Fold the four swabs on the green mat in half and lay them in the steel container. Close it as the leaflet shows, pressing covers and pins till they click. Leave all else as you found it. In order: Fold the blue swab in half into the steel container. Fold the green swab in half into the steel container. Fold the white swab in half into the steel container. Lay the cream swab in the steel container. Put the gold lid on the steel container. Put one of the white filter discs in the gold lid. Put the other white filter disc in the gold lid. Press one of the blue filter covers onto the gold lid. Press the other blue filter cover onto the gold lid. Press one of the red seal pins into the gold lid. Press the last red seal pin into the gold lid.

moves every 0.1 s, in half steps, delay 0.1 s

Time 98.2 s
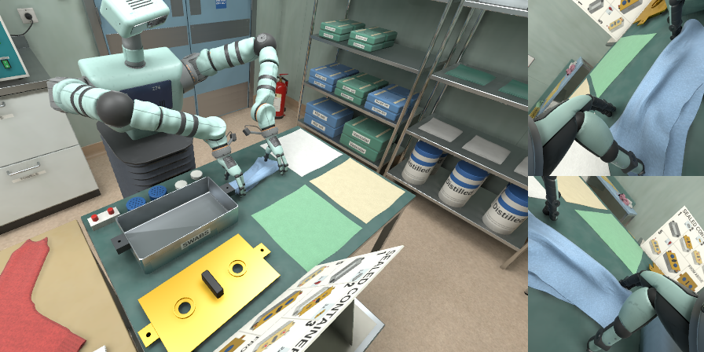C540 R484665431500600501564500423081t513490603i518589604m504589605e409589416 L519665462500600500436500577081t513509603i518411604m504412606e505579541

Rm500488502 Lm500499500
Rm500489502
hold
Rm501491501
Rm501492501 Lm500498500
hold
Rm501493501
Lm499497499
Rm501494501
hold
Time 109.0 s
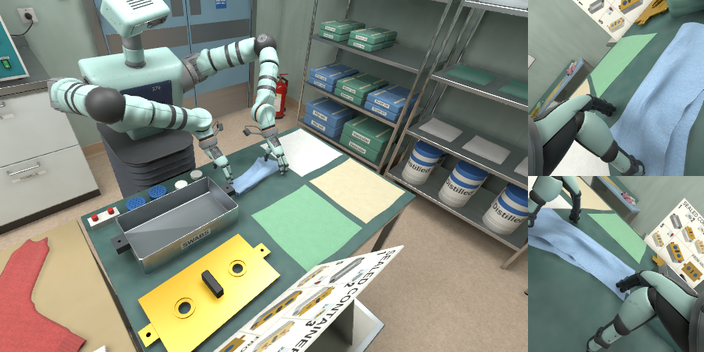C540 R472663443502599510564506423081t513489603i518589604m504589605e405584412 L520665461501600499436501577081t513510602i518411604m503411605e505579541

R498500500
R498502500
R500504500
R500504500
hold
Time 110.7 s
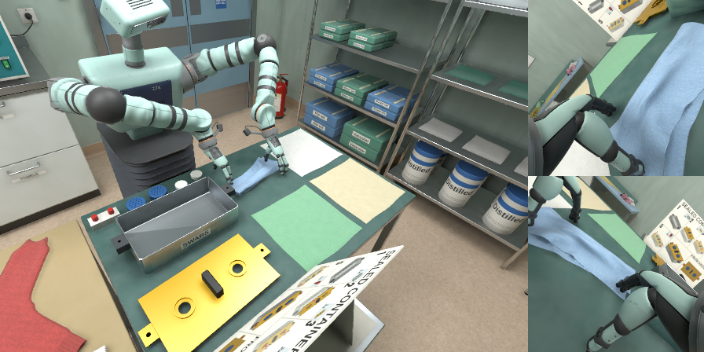C540 R472664443503600509564505423081t513489603i518589604m503590605e406585413 L519665461500600500436501577081t513509602i518411604m503410605e505579541

Rm499500500
hold
hold
hold
Rm499500501
hold
hold
Lm500502501
Rm500500501
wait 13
R498504502m500501500 Lm500502500
R495504507
R492504511
R490502510m500498500
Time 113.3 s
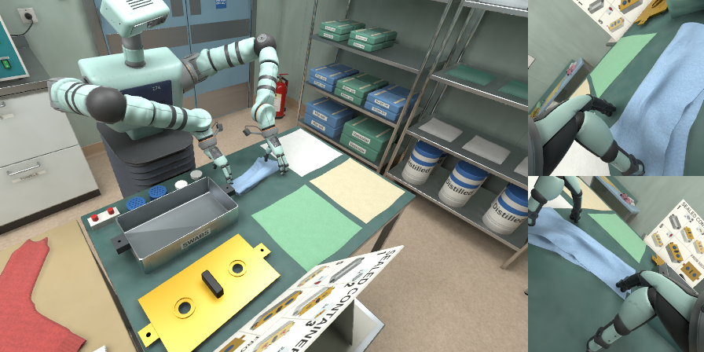C540 R472664443503600509564505423081t513489603i518589604m503592605e406585413 L519665461500600499436501577081t513509602i518411604m503410605e505579541

R490502510m500495501
R490500510m500494501
R490500512m500493502
R490502512m500492502 Lm500502501
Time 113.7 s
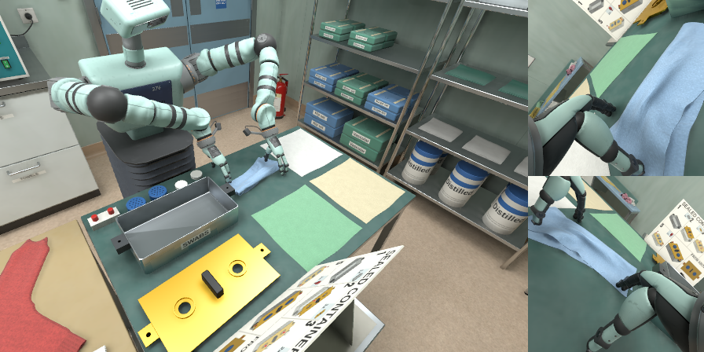C540 R470664446503599510564506423081t513489603i518589604m503594604e406584413 L520665461500600500436500577081t513510602i518411604m503410605e505579541

R490502510
R490502512m500490502
R490502512
R492502513m500489502 Lt500496501
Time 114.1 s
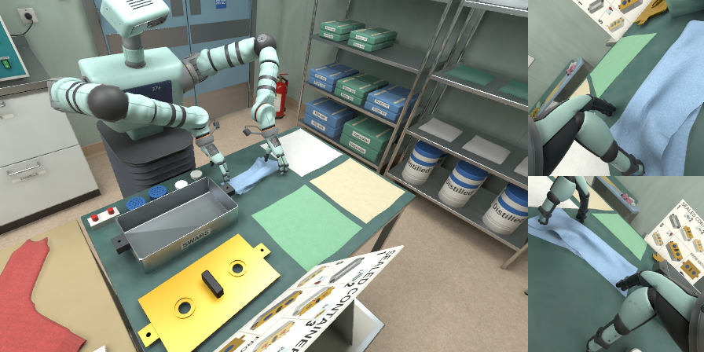C540 R468664448503599510564505423081t513489603i518589604m504594604e407584414 L520665461500600499436501577081t513510602i518411604m503410605e505579541

R494502509m500488502
R495502503m500488502
Rm500488502
Rm500488502
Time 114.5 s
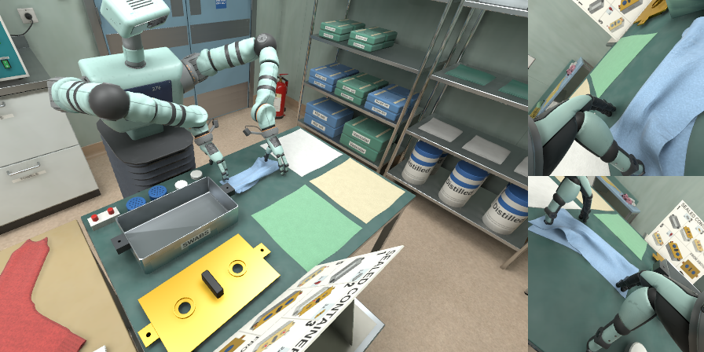C540 R467664449503600509564505423081t513489603i518589604m504591605e407583415 L520665461500600499436501577081t513510603i518411604m503411605e505579541

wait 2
Rm499489501
Rm499489501
hold
Lm500501500
Rm500491502
hold
Lm500501501
hold
Rm500492501
hold
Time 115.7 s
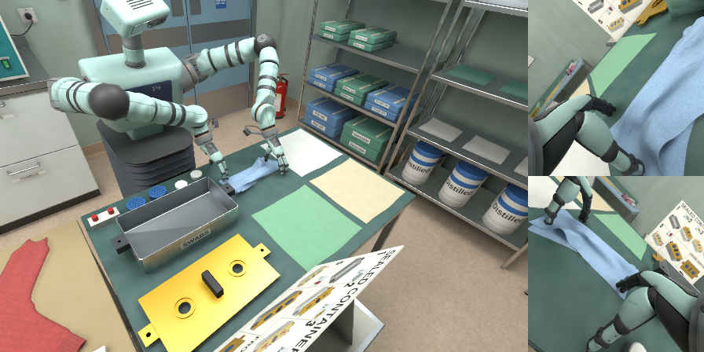C540 R467664449503600509564505423081t513489603i518589604m503588605e407583415 L520665461500600499436501577081t513509603i518411604m503410605e505579541

hold
hold
Rm500493502
hold
hold
Rm499493501
R498504502m499494501 Lm500501500
hold
hold
Rm500494501
hold
hold
hold
Rm500495501
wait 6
Rm500495500 Lt499496500
hold
Rm500496500
hold
Rm500496501 Lt499496501
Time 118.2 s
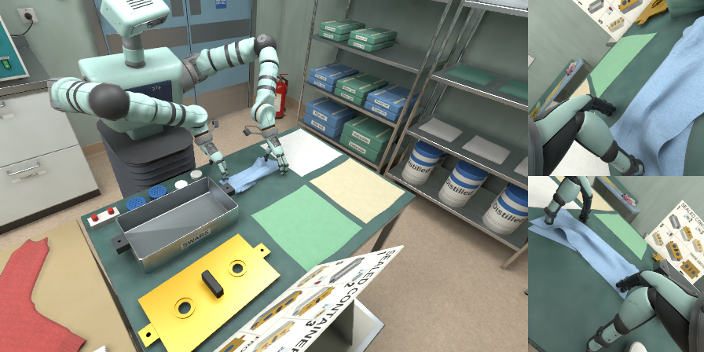C540 R467664449503600510564505423081t513489603i518589604m503589605e407583415 L519665461500600499436501577081t513509602i518411604m503410605e505579541

R495502503
R490502508m500495502
R486502512
R486502512m500493502 Lt499496501
R486502512
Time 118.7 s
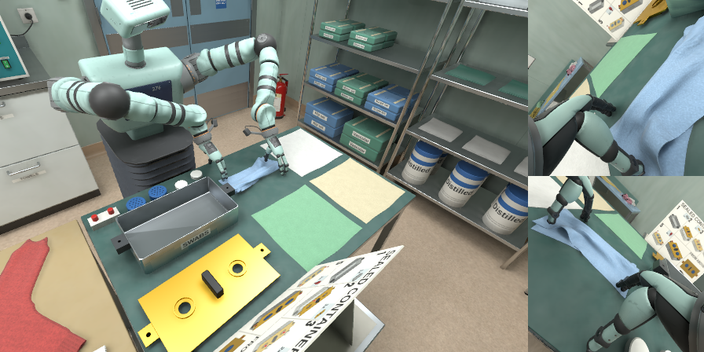C540 R466664451503599510564505423081t513489603i518589604m504592605e407583415 L520665461500600499436501577081t513510602i518411604m503410605e505579541

R484502511m500491502 Lm500501501
R483502513m500490502
R486502512
R486502512m499489502
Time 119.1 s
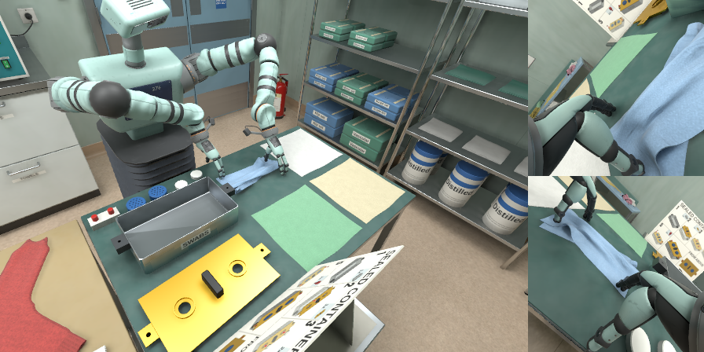C540 R463664453503599509564505423081t513489603i518589604m504593605e407582416 L520665461500600499436501577081t513510602i518411604m503411605e505579541

R485502514
R485502514m499489502
R486502512m499489502
R486502512
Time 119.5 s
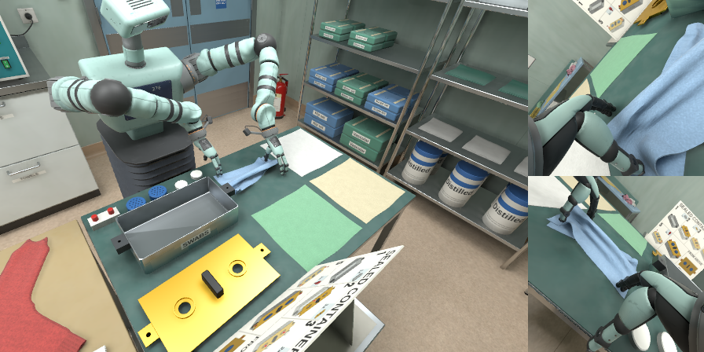C540 R461664455503599509564505423081t513489603i518589604m504591605e408581416 L520665461500600499436501577081t513509603i518411604m503410605e505579541

R485502514m499489501
R485502514
R486502512
R486502512m499491501
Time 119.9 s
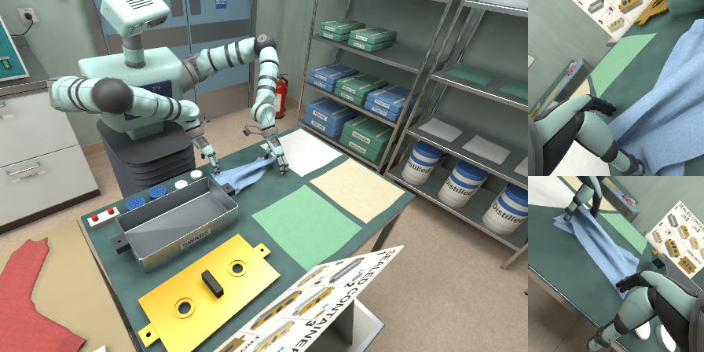C540 R458664458503600509564505423081t513489603i518589604m504589605e408581417 L520665461500600499436501577081t513509603i518411604m503410605e505579541

R483502513
R483502513m499492501
R486500512
R488500508m499493501
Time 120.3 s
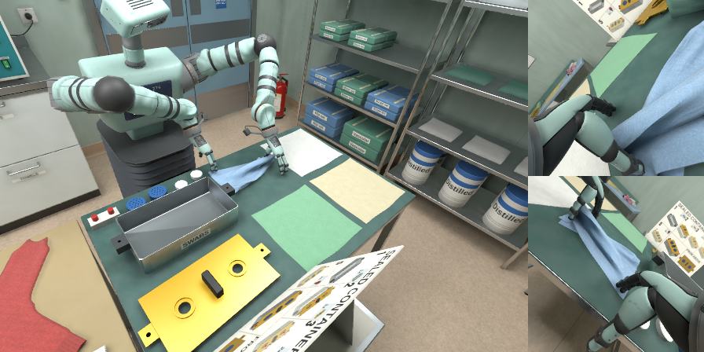C540 R455664460503599509564505423081t513489603i518589604m503588605e409580419 L520665461500600499436501577081t513509603i518411604m503410605e505579541

R493502505 Lm500500499
Rm499495501
Rm499495501
Rm499496501
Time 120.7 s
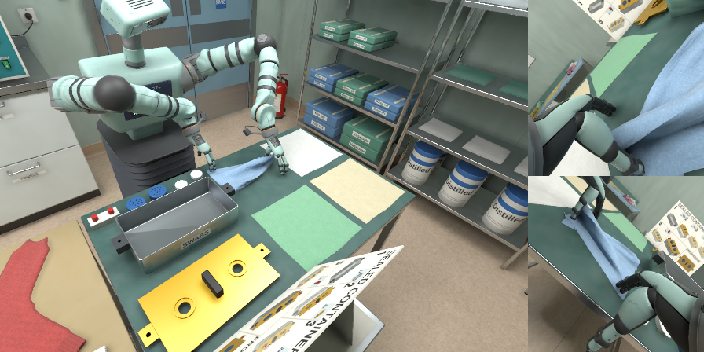C540 R454664461503599510564505423081t513489603i518589604m503587605e409580419 L520665461500600500436500577081t513509603i518411604m503410605e505579541

Lm500500501
Rm500497501
Lm500501501
Rm500497501
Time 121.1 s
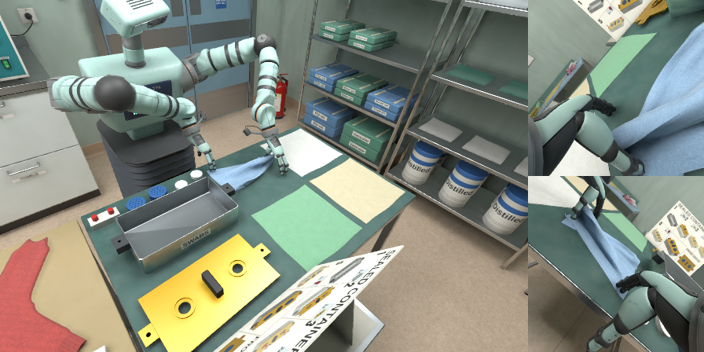C540 R454664461503599510564505423081t513489603i518589604m503588605e409580419 L519665461500600500436500577081t513509603i518411604m503410605e505579541

Rm500498501
Re498518487
Re496534477
R498500500m500498501e496534479 L500502500m500501501
R498496500e496518487 L500492500
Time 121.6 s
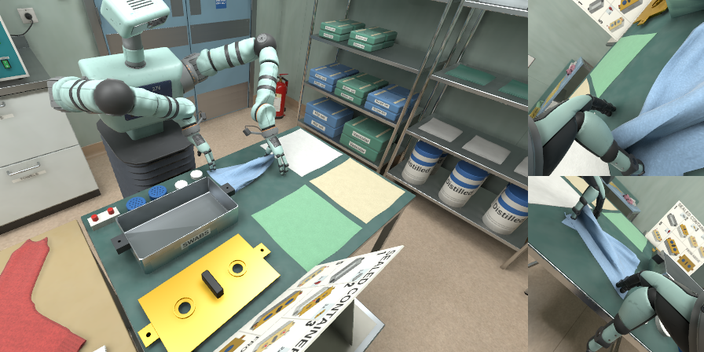C540 R454664462503599510564505423081t513489603i518589604m503588606e409583417 L519665461500600500436500577081t513509603i518411604m503410605e505579541

R498490500m499499501 L500478502
R498484502 L498462502t500498500
R500478502m500502499 L497446504t500502500m500499499
R504474503 L496438511t501504500
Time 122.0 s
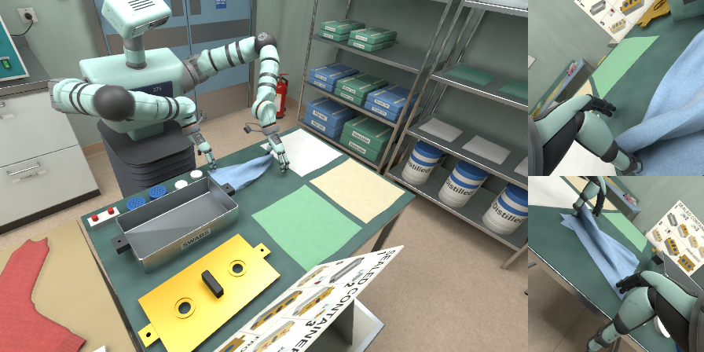C540 R455662461502599510564506423081t513489603i518589604m503587607e408584416 L520661461500600499436501577081t512506603i518411604m503411606e504577543

R511474506m501502499 L496436522
R523478510498500502500 L500440535
R532484514497500504500 L502446545
R538486517497500504500 L503450553
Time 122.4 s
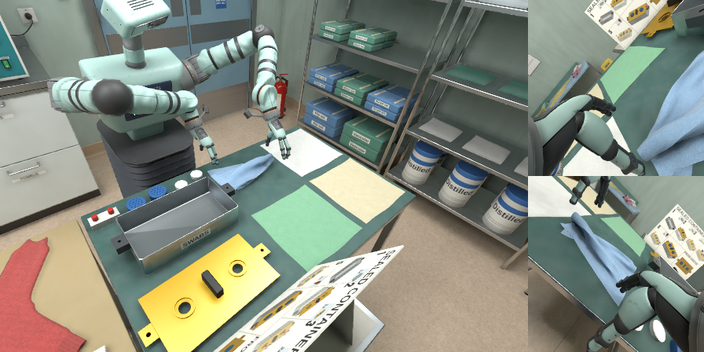C540 R458657463502600510564506423081t513489603i518589604m504589606e409581418 L520648466501600499436501577081t513510603i518411604m503410605e502574553

R538486517 L502450557
R538486517498500502500 L502450557
R538486515498498502500 L503450555
R538486515498498502500 L503450555
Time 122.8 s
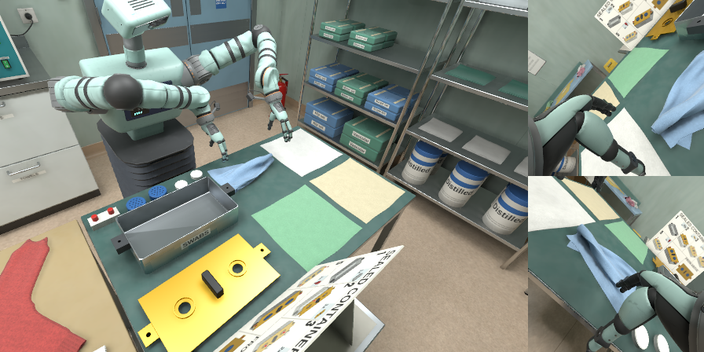C540 R467655466499600508563507423081t513489603i518589604m504589606e413580424 L521637478501600499436501577081t513510603i518411604m503410605e500579570

R536488514498500502500 L501450555
R532488514498500502500 L502458549
R525490510498500502500e513512520 L501466539e489518527
R517492507e512516514 L499474526
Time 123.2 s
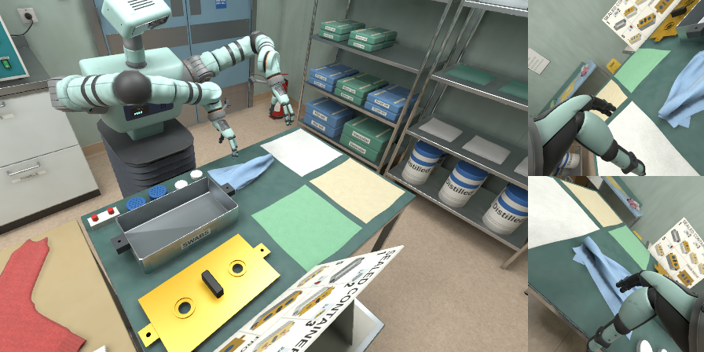C540 R475652469496600506564507423081t513489603i518589604m504589606e416580431 L522627490500600499436501577081t513510603i518411604m503410605e497588582

R510494504e509516508 L499480518
R502496502
hold
hold
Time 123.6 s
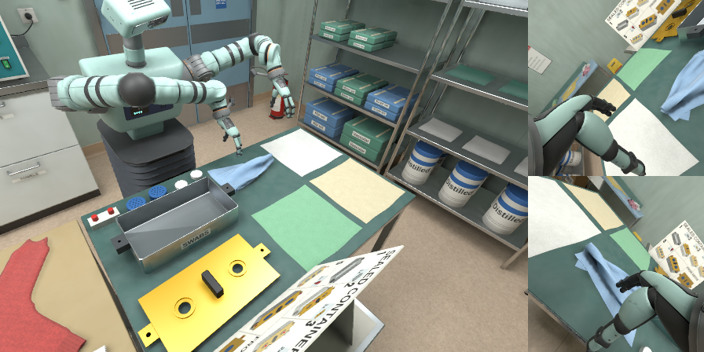C540 R478651471496600505564507423081t513489603i518589604m504589606e418583433 L523623494500600499436501577081t513510603i518411604m503410605e495590585

R498498500
L496496501
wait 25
R500498500500498500500t500504501i500496501m500497500
R504500499500494500500t500510501i500491501m500491499
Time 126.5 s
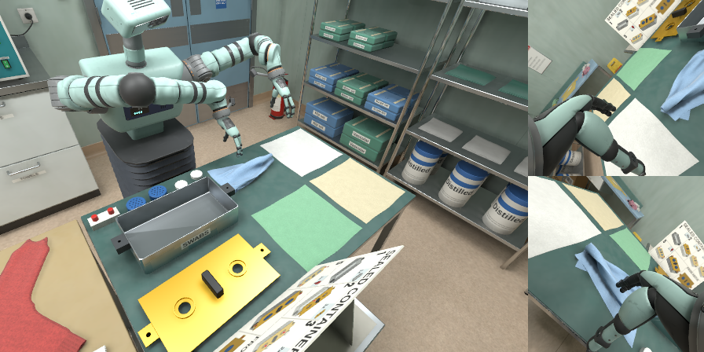C540 R478652470496600505564506423081t513489603i518589604m504589606e418583433 L523623495500600499436501577081t513510603i518411604m503410605e495590585

R507502497500492500500t500511501i500489501m500489500
R511504496500490500500t500514500i500488500m500488500
R515506496502486500500t500512500i500489500m500488500
R517508495502484500500t500502500i500499500m500499500
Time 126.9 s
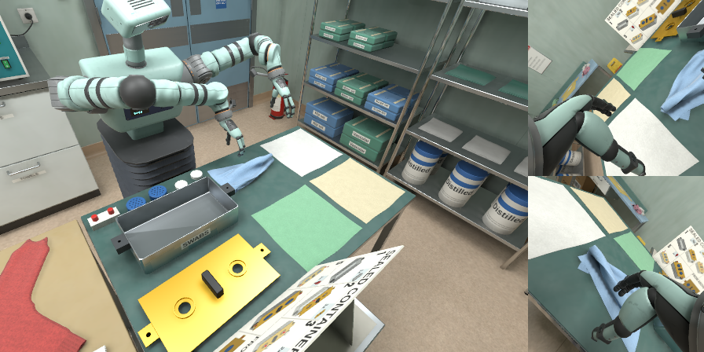C540 R481653470495600505569507428061t513503604i518576605m504577605e418584432 L523623495500600499436501577081t513510603i518411604m503410605e495590585

R517508493500482500500t500506500i500496500m500497500
R517508495500482500500t500503500i500498500m500498500
R517508495502482500500t500505500i500496500m500495500
R517508495502482500500t500503500i500496500m500495500
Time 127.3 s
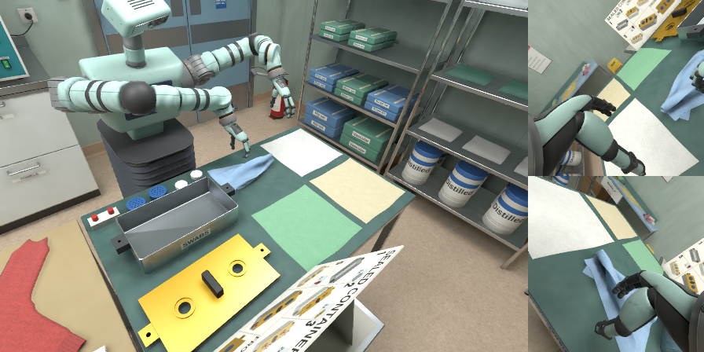C540 R486655469494600505578508438051t513508604i518571605m504572605e418587431 L523623494500600499436501577081t513510603i518411604m503410605e495590585

R517510495500484500500t500503500i500498500m500499500
R515510496500484500500t500508500i500495500m500498500
R509512497502488500500t500501500i500499500
R504516499t500505500i500496500m500497500
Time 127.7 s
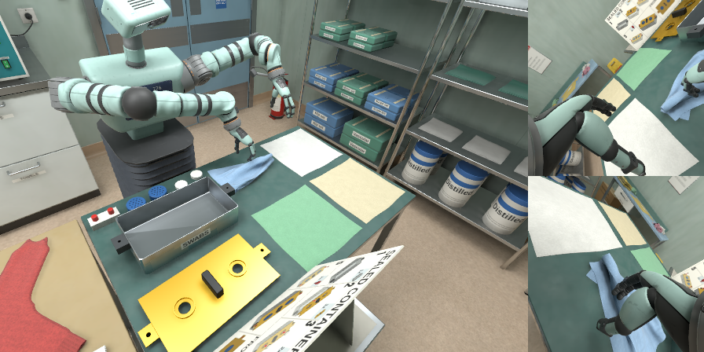C540 R490658468492600505585509449043t513513604i518567606m504569605e418591430 L523623495500600499436501577081t513510603i518411604m503410605e495590585

R502516500t500497500i500501500m500499500
R498512500
R496508499
R498506500
